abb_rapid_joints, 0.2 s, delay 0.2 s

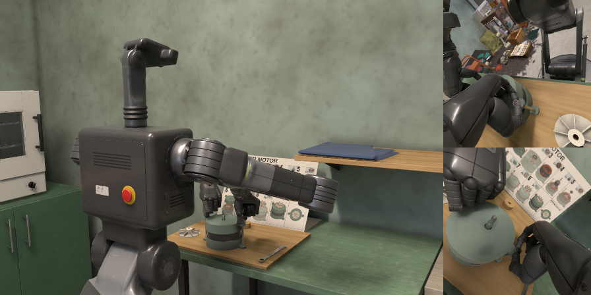R joints 66 41 -83 126 33 -81 73, 408 -86 103, 0 0 -100, 98 21 0, 2, tips 18 34 106, 19 57 108, 6 45 63, -10 43 56, -22 41 51. L joints 67 29 -72 85 105 -89 -82, 405 71 103, 0 0 -100, 71 70 0, 2, tips 18 -34 106, 18 -57 108, 7 -45 62, -10 -43 56, -22 -41 51. Torso joints 322. Base. Camera -832 -853 595, 81 56 -15, 56 -83 -2
T_ROB_R: MoveAbsJ [65.7,40.7,-83.4,125.7,32.8,-80.9,73.3], vmax, fine, tool0;
T_ROB_R: g_MoveTo 1.9;
T_ROB_R: Set_thumb [18.2,34.0,106.2];
T_ROB_R: Set_index [19.3,56.9,108.3];
T_ROB_R: Set_middle [6.5,45.0,62.6];
T_ROB_R: Set_ring [-9.7,43.1,55.8];
T_ROB_R: Set_little [-21.7,41.4,51.0];
T_ROB_L: MoveAbsJ [67.2,28.5,-72.1,85.1,105.3,-88.7,-82.2], vmax, fine, tool0;
T_ROB_L: g_MoveTo 1.8;
T_ROB_L: Set_thumb [17.9,-34.1,106.2];
T_ROB_L: Set_index [18.4,-56.8,108.0];
T_ROB_L: Set_middle [6.7,-45.2,62.3];
T_ROB_L: Set_ring [-9.9,-43.1,55.9];
T_ROB_L: Set_little [-21.6,-41.5,50.9];
Set_torso [321.8];
Set_base [0.0,0.0,0.0];

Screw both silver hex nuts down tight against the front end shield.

T_ROB_R: MoveAbsJ [64.2,33.9,-82.4,124.5,29.6,-97.5,90.3], vmax, fine, tool0;
T_ROB_R: g_MoveTo 0.0;
T_ROB_R: Set_thumb [19.1,43.0,101.1];
T_ROB_R: Set_index [21.1,46.0,101.4];
T_ROB_R: Set_middle [6.5,44.7,63.2];
T_ROB_R: Set_ring [-9.8,43.3,55.6];
T_ROB_R: Set_little [-21.0,40.6,51.8];
T_ROB_L: MoveAbsJ [69.6,22.9,-74.4,79.1,105.7,-99.0,-98.0], vmax, fine, tool0;
T_ROB_L: g_MoveTo 0.0;
T_ROB_L: Set_thumb [18.6,-43.7,101.4];
T_ROB_L: Set_index [20.3,-47.0,102.2];
T_ROB_L: Set_middle [6.7,-45.2,62.2];
T_ROB_L: Set_ring [-10.0,-43.4,55.7];
T_ROB_L: Set_little [-20.9,-40.6,51.6];
Set_base [0.0,0.1,0.0];
